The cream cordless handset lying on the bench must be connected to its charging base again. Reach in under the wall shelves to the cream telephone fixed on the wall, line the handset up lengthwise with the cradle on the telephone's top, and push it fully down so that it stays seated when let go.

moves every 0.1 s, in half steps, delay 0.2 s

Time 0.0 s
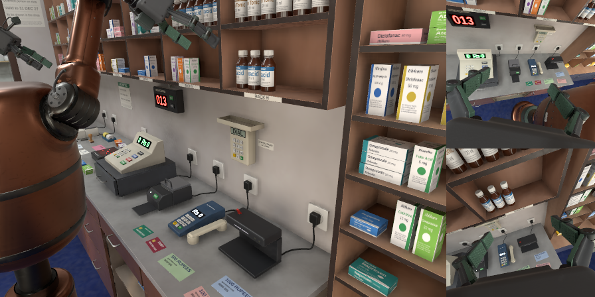C519 R488503448569560541552498415138e406459500 L330517549572567520528499404138e213525531

hold
R500502500 L500502500
R500506500e506510503 L500506500e500508502
R500514500e511520506 L500514500e502516502
R500524500e513530506 L500524500e501526504
R500532500e513538506 L500532500e501536504
R500542500e513546506 L500542500e501544504
R500550500e515554506 L500550500e501552504
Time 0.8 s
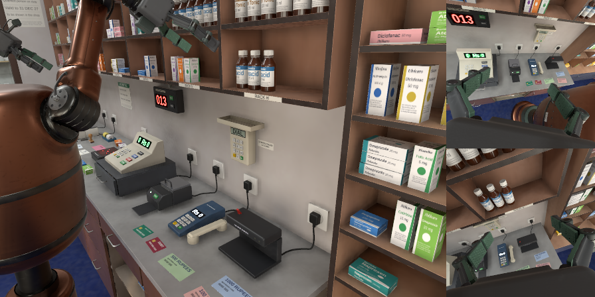C519 R488506448569560541552498415138e408463501 L330520549572567520528499404138e213529532

R500558500e515558506 L500558500e499558504
R500566500e515560506 L500566500e497564504
R500564500e514560504 L500566500e497564504
R500562500e512560504 L500562500e499562504
R500558500e510560504 L500558500e501558504
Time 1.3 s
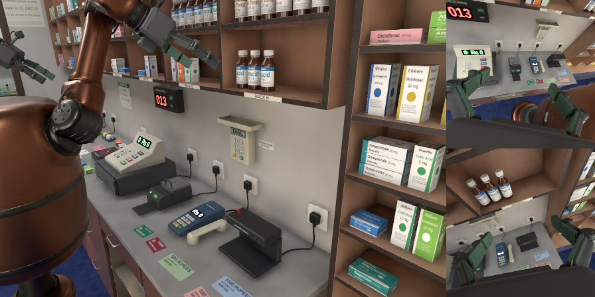C519 R488518448569560541552498415138e411474502 L330532549572567520528499404138e213540532

R500560500e510560504 L500558500e501560506
R502560500e510560504 L500560500e501560506
R502560500e510560504 L500560500e501560506
R500558500e509560505 L500560500e501560506
R500558500e509560505 L500560500e501560506
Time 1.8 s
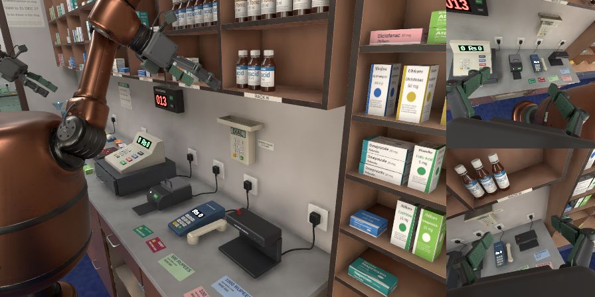C519 R488528448569560541552498415138e413484502 L330543549572567520528499404138e213550533

R500556500e507558505 L500558500e501558508
R500558500e509558505 L500558500e501558508
R500558500e507556505 L500556500e501558508
R500556500e507556505 L500556500e501556508
R500558500e509556505 L500558500e501558508
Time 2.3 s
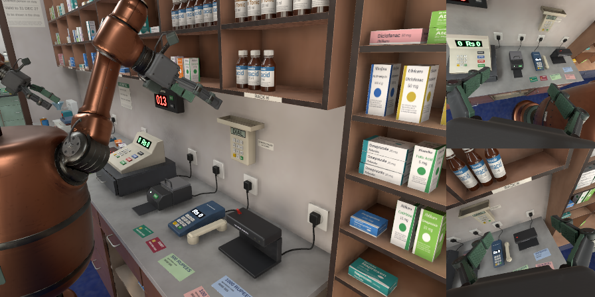C519 R488540448569560541552498415138e414495503 L330555549572567520528499404138e213562534

R500558500e509556505 L500558500e500558510
R500556500e509556505 L502558500e502558510
R500558500e509556505 L502558500e500558510
R500556500e509556505 L500558500e500558510
R500556500e509556505 L500556500e500556510
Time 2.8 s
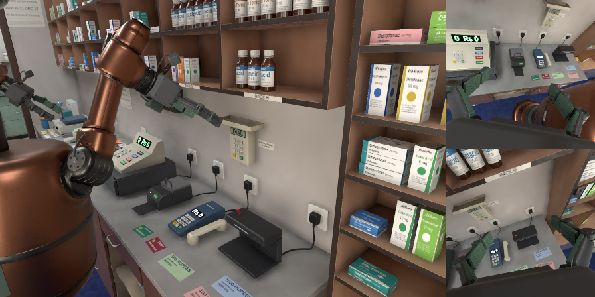C519 R488552448569560541552498415138e417509504 L330567550572567520528499404138e214576536

R500558500e509556505 L500558500e500558512
R500560502e509556505 L500558502e500560512
R500558502498500500500e509556505 L500558500498500500500e502558512
R500558500e511554506 L500558500e500558512
R500554500e512552504 L500556500e502554512
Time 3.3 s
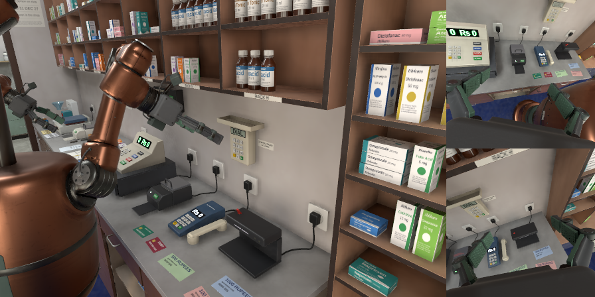C519 R488564449569560541552498415138e418520505 L330579550572567520528499404138e214587538

R500554498e512550504 L500556500e500554512
R500552500e510550504 L500552500e502552514
R500552500e510550504 L500552500e502552514
R500554500e512550502 L500554500e502552514
R500554500e512550502 L500554500e502552514
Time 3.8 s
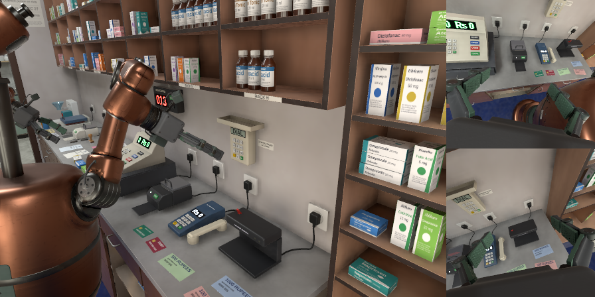C519 R488575449569560541552497415138e420530506 L330590550572567520528499404138e214598541

R500554498e512550502 L500554500e502552514
R502556500e512550502 L500554500e501554516
R500552500e512550502 L500552500e501552516
R500552500e514550502 L500552498e501552516
R500552498e514550500 L498552498e501550516
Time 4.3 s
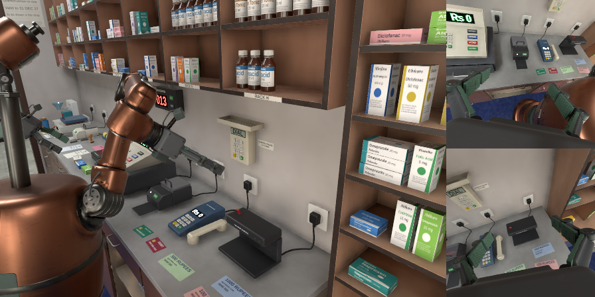C519 R488586449569560541552497415138e423539506 L330601550572567520528499404138e214609544

R500552498e512550500 L498550498e503550517
R500546498e510550500 L500544498e505546519
R498536498502500500500e508544499 L500536498e507538519
R499528496e509532497 L501526496502500500500e506528515
R501518496e509520497 L501516496
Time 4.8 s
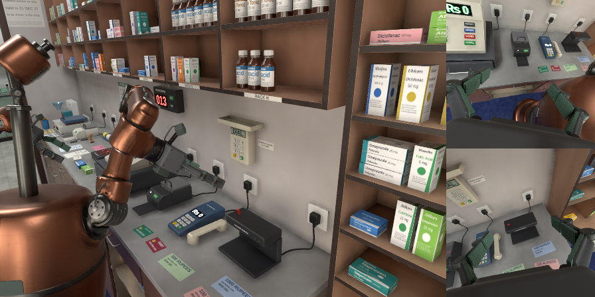C519 R488594449569560541553497415138e425547506 L330609550572567520528499404138e214617546

R501510496
hold
L500502500
R500502500
hold
hold
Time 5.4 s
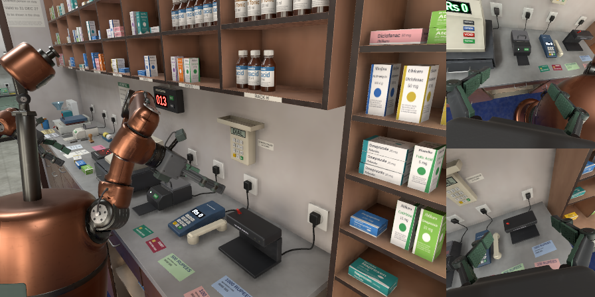C519 R488597448569560541553498415138e426552506 L330612549572567521528500404138e215620548

hold
R503496496496500497500
R511490492489496490500
R523478485476494482500
R534466477466490472500
R545452471453486464500
R554436464442484459500
R563420459431482451500
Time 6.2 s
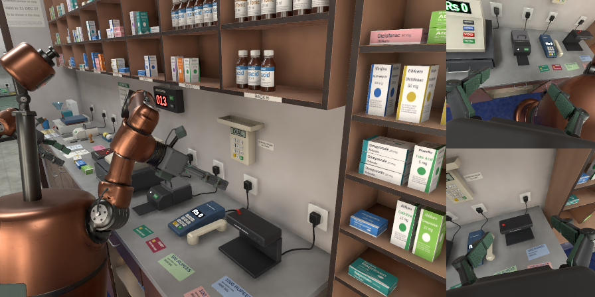C519 R492594445573558536555482418138e425552506 L330612549572567521528499404138e215620548

R568402456419482447500
R568386456410484443500e486502514
R565372458404486443500e483502516
R562358463398488442500e481502515
R556348468395492443500e483504518
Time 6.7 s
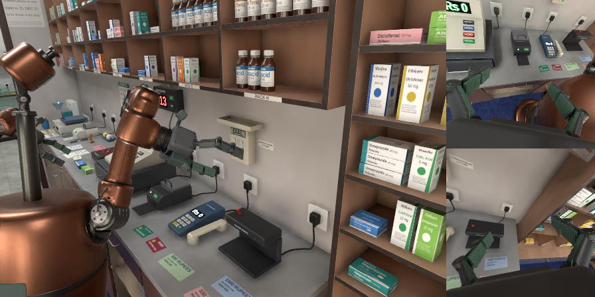C519 R504576437587545520548428449138e423552508 L330612549572567521528499404138e215620548

R549340473393496445500e483506518
R540338480397502448500e485506518
R530338487400506450500e485506516
R519344493408510455500e485504516
R510356498415512460500e486504514
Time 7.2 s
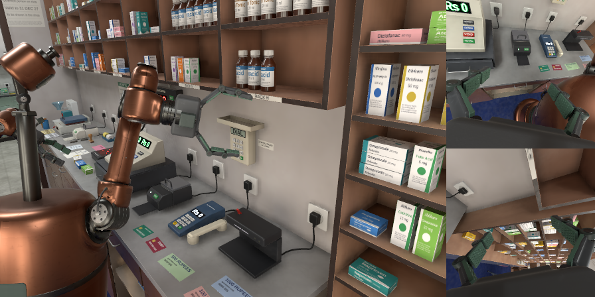C519 R515546432598517502517403515138e420552510 L330612549572567521528499404138e215620548

R504370501424514466500e488504512
R501388504436514470500e490504511
R499408506447514476500e492504511
R497430506460512482500e493502509
R495450503474508486500
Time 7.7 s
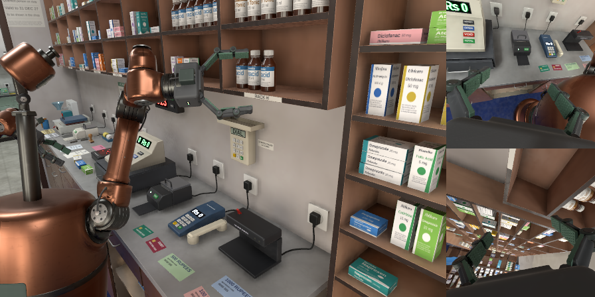C519 R517520431599491493498423564138e418553512 L330612549572567521528499404138e215620548

R498472502485504492500
hold
R500496500
hold
hold
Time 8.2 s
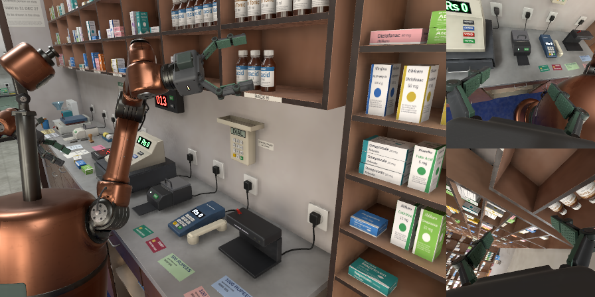C519 R516512432598483490496434575138e418553513 L330612549572567521528499404138e215620548

R501500496501504496500 L511500494497502504500
R505500491501510492500 L525502486493504507500
R510500485502518484500 L546506477488506510500
R517500482503524478500 L566510468481506515500
R518500476503530470500 L586512457477508521500
R516500472503534468500 L599512451474510524500
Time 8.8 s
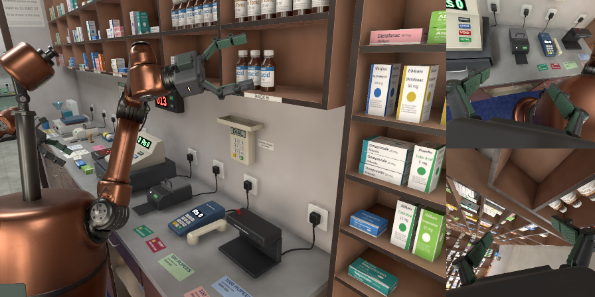C519 R517511431596478485497434575138e420556517 L334612547569570516526496404138e222616554

R517502468503536466500 L606512444472512526500
R519500467504536464500 L610514442472512526500
R525498457504534462500 L610514442472512526500
R533494446502530462500 L610514442472512526500
R550486425500520464500 L610514442472512524500
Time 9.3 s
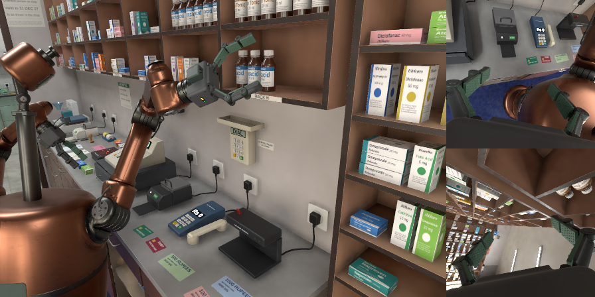C519 R521511426583458463499433574138e434568526 L354615537557582497521482404138e251605568

R565476405497508465500 L610514442472512524500
R576470390494494471500 L610516442474510522500
R581468383490486476500 L612518445477508521494
R581476381484484483500e611516347 L612522446481506519500
R579484381479486489500e600522337 L611526452485504516490
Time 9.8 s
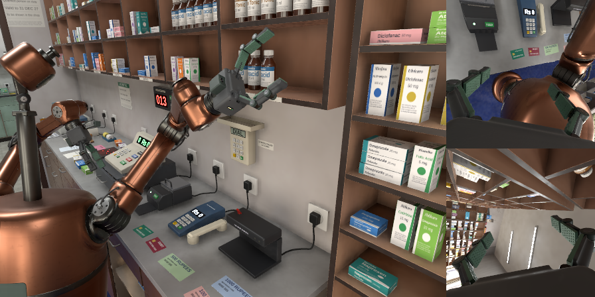C519 R533507410568441457490434574138e461576513 L376618526541588476518467407138e282601573

R575498380475490494500e591534332 L610532454490500515500
R571510380472492500500 L612536459494496511491
R569532383467496505500 L611540461499492508500
R568554389462500510500 L611542465503490505486
R567582409457502516500e573640329 L610548469508488501500
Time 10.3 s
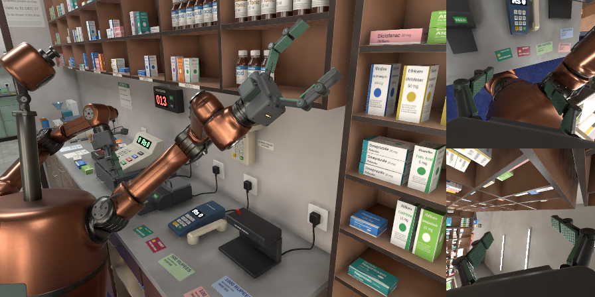C519 R547505385567431471481446582138e479583480 L399624517529590468521461410121e308599568

R564602429456504522500e559654343 L610552472514486498484
R555614446454506523500e535638368 L609554476519482495500
R541616456454508523492e517610391 L606558480523480493481
R526606466454508521500e504584412 L604558482526478492500
R514596478453506517477e497568427 L604560482526478492483
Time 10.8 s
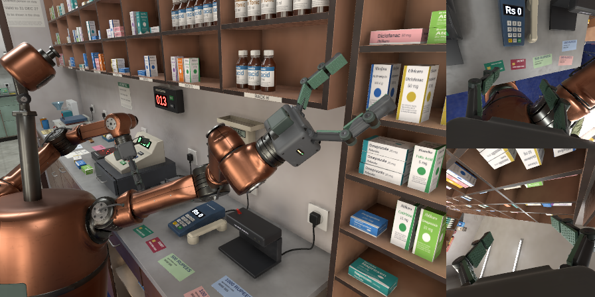C519 R560522369575434488488469595138e489608451 L421634511530593477530468410097e326596559

R502576498451504513500 L606560484528478490500
R487556516450502506468 L608560484528478490482
R470528536450500498500 L608558484528478490500
R455506554451496492460 L606558484528480490482
R445486570451492488468 L606560484528480492500
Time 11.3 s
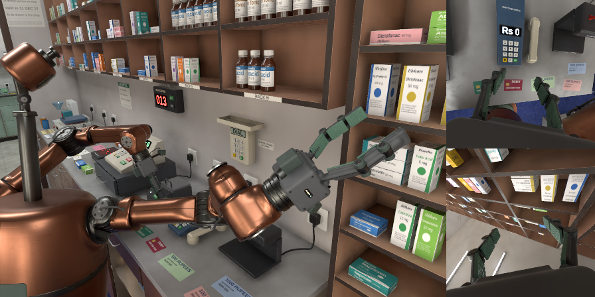C519 R561538367580440505495501600102e489619441 L442646507536593498542482411068e342592544

R437472579452490484460 L604558484526480492484
R435464583456490483465 L596552484524480492500
R437464577460490484465 L583546487522482491497
R447468565468492487500 L566536490518486491500
R462476549475492490500 L548526493515490492500
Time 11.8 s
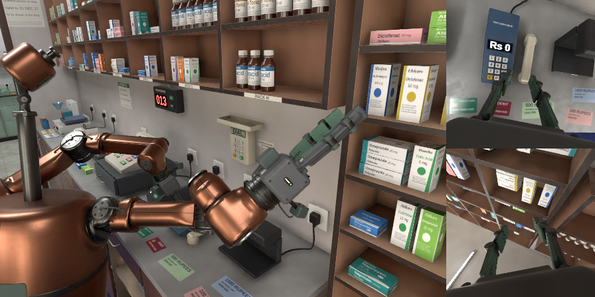C519 R552535379575439525492530595061e489620439 L461657504537591517553495415046e356594528

R475486529485494494500 L529512496
L512504498
hold
R495498503
hold
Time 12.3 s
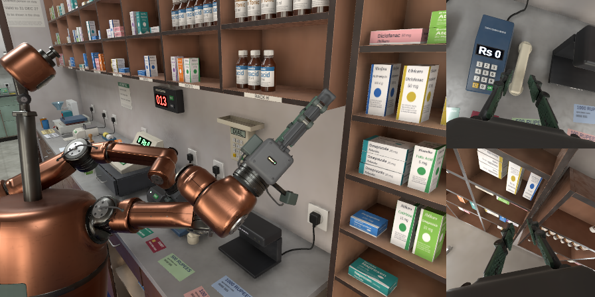C519 R544531388570439538491545589035e488620437 L471662503539588528558500419043e364598516

hold
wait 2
R498496500
R496496499 L498496500
hold
hold
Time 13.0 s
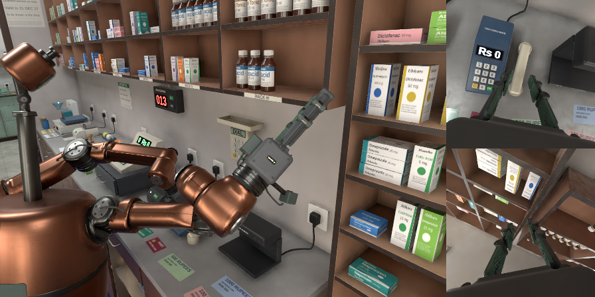C519 R544531388569439539491546589035e488620437 L471662503539587528558500419043e364598516

hold
hold
L502512502
L505528505
L511548508
L513560510
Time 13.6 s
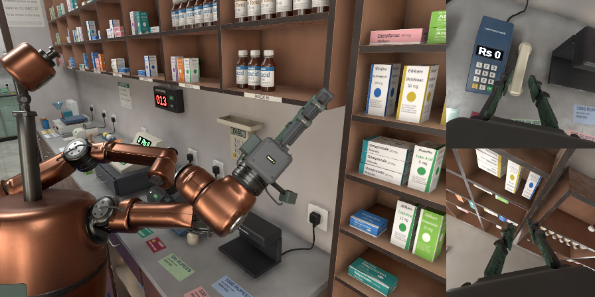C519 R544531388569439539491546589035e488620437 L471664503539587528558500419043e364598516

L513562510
L513558508
L511550508500500500500
L507552509500500502460
L504550511501500504460
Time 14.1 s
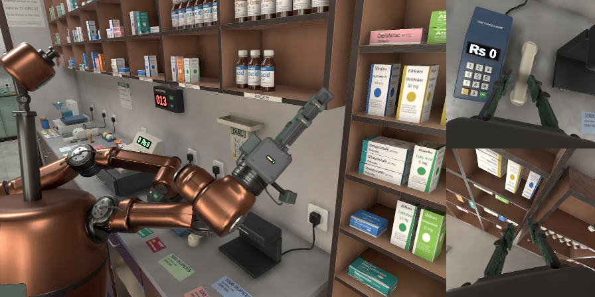C519 R543530388569439539491546589035e488620437 L474672504540587528558499419043e366603516

L501542508503500507460
L498532502503500505490
L498528502501500504490
L498528502502500502490
hold
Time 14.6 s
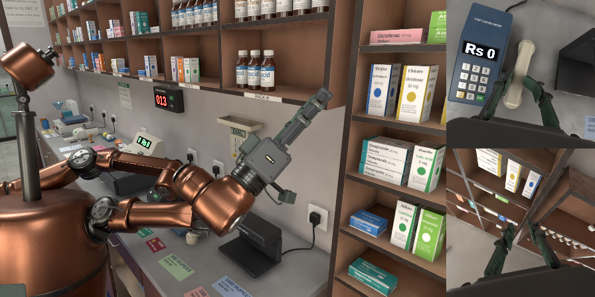C519 R543530388569439539491546589035e488620437 L475675506540587528559499419042e367606516

hold
L498528500500502502500
hold
hold
hold
hold
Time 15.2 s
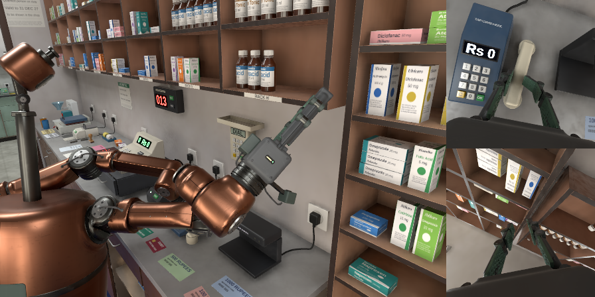C519 R543530388569439539491546589035e488620437 L475675506540587528559499419041e367606516

hold
L498512500500502502510
L496496499
R502500502 L490474496500504502500
L479456491500506500500
L479464491
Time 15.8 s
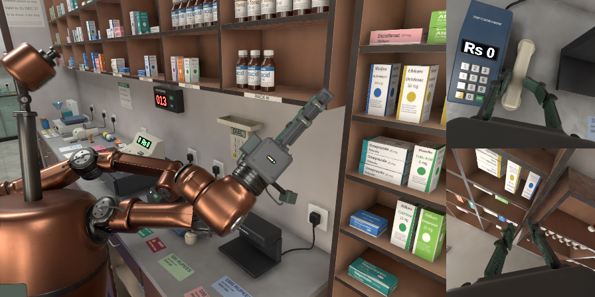C519 R544531389569439539491546588035e488620437 L475676506539588528558500419052e367607516

L487480494500504500490
hold
hold
hold
hold
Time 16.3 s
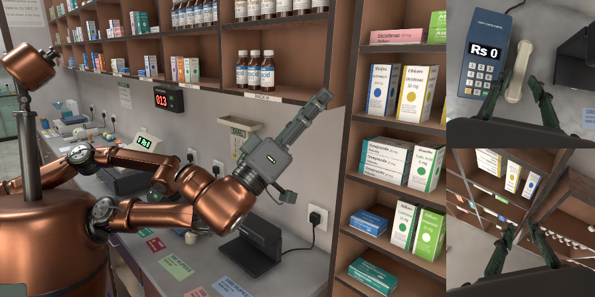C519 R544531388569439539491546589035e488620437 L472671504540588527556500417047e365602518

hold
hold
L498510502
L497522504502502500500
L499532506
L501536506
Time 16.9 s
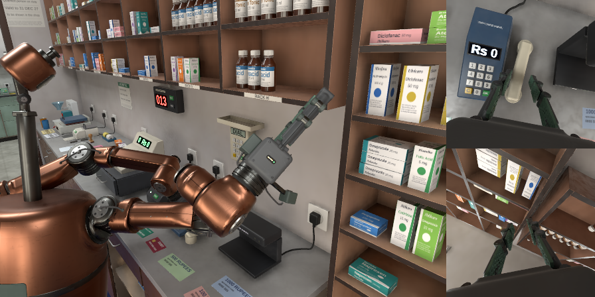C519 R544531389569439539491546589035e488620437 L472672504540588527556500417048e365603518

L503532505
L503528505
L504520503
hold
hold
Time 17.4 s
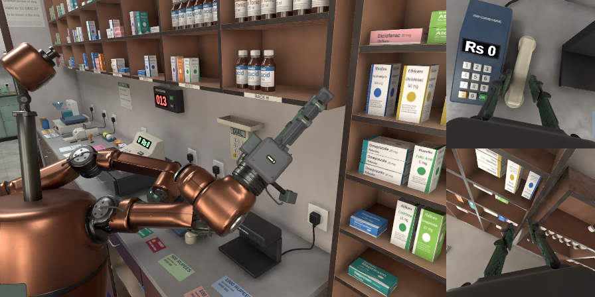C519 R544531389569439539491546589035e488620437 L473678505540588527555501417048e366605518

hold
L498498500500500498460
R498498500 L498498500500500498460
L498498502500500500460
L498500500500500500500
L498500500
